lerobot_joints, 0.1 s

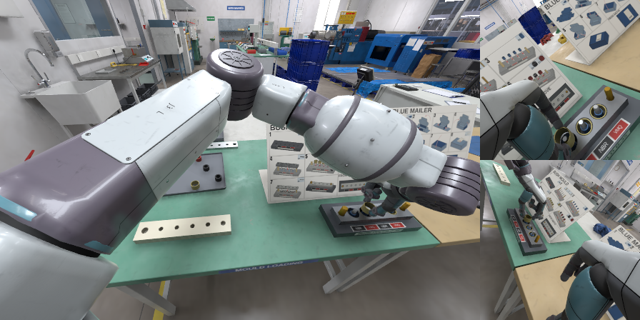R joints 114 63 -74 58 118 -88 -74, 777 -586 1034, 0 1 -100, 35 94 1, 45, tips 21 13 153, 21 103 155, 9 54 93. L joints 128 4 -106 101 60 -87 115, 680 -210 936, 2 -2 -100, -97 -23 -2, 16, tips 22 -32 153, 23 -82 155, 9 -56 79. Torso joints 412. Base. Head 26 39. Camera 222 37 1374, 70 33 -64, 43 -90 0
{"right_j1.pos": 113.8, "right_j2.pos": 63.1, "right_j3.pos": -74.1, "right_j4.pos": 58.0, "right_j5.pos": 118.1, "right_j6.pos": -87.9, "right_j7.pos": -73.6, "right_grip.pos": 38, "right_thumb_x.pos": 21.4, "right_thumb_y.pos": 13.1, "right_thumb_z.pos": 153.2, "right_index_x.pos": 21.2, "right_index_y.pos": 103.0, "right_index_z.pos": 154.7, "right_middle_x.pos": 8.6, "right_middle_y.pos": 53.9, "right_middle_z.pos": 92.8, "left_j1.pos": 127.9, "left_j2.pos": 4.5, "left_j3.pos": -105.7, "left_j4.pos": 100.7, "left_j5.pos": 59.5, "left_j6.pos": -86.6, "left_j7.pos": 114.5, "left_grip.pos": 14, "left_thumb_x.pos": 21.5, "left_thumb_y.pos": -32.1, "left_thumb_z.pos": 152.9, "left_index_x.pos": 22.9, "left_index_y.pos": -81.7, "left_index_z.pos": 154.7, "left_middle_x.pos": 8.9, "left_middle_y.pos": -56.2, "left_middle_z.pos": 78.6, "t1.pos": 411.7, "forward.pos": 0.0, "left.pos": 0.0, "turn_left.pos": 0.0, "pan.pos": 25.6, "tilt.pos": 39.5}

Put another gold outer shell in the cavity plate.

{"right_j1.pos": 113.7, "right_j2.pos": 63.1, "right_j3.pos": -74.1, "right_j4.pos": 58.0, "right_j5.pos": 118.1, "right_j6.pos": -87.9, "right_j7.pos": -73.7, "right_grip.pos": 38, "right_thumb_x.pos": 21.3, "right_thumb_y.pos": 12.9, "right_thumb_z.pos": 153.2, "right_index_x.pos": 21.2, "right_index_y.pos": 102.6, "right_index_z.pos": 154.7, "right_middle_x.pos": 8.6, "right_middle_y.pos": 53.9, "right_middle_z.pos": 92.9, "left_j1.pos": 127.2, "left_j2.pos": 2.7, "left_j3.pos": -105.9, "left_j4.pos": 98.8, "left_j5.pos": 61.1, "left_j6.pos": -90.1, "left_j7.pos": 119.7, "left_grip.pos": 1, "left_thumb_x.pos": 22.4, "left_thumb_y.pos": -42.7, "left_thumb_z.pos": 150.8, "left_index_x.pos": 24.0, "left_index_y.pos": -71.2, "left_index_z.pos": 152.3, "left_middle_x.pos": 9.0, "left_middle_y.pos": -56.3, "left_middle_z.pos": 78.6, "t1.pos": 412.3, "forward.pos": 0.0, "left.pos": -0.1, "turn_left.pos": 0.0, "pan.pos": 25.6, "tilt.pos": 39.5}
